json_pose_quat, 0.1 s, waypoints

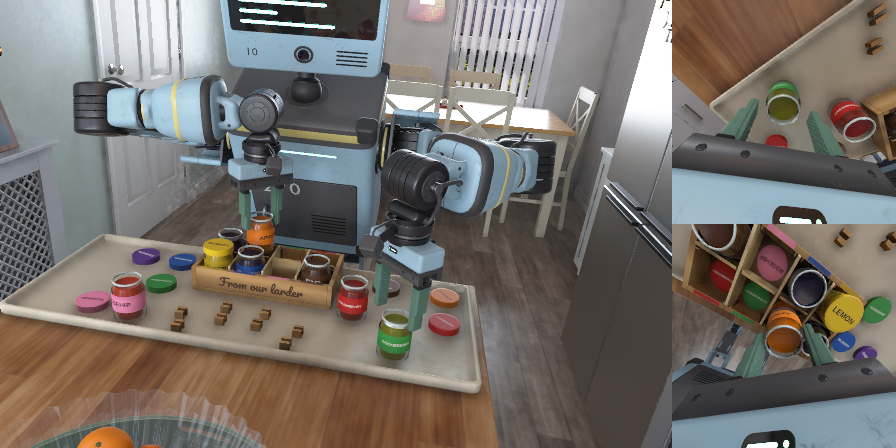R 382 -18 1020, 0 0 -100, 71 -70 0, 51. L 575 260 988, -1 0 -100, -71 -70 0, 67. Base. Camera 1264 258 1409, -91 -14 -39, -18 98 7
{"right": {"position": [0.382, -0.018, 1.020], "rotation": [0.002, -0.922, -0.386, 0.000], "gripper": 0.051}, "left": {"position": [0.575, 0.260, 0.988], "rotation": [0.000, -0.923, 0.384, 0.003], "gripper": 0.067}, "base": [0.000, 0.000, 0.000]}

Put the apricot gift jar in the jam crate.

{"right": {"position": [0.382, -0.018, 0.985], "rotation": [-0.003, -0.924, -0.383, 0.001], "gripper": 0.040}, "left": {"position": [0.575, 0.261, 0.972], "rotation": [-0.001, -0.923, 0.386, 0.000]}, "base": [-0.001, 0.000, 0.000]}
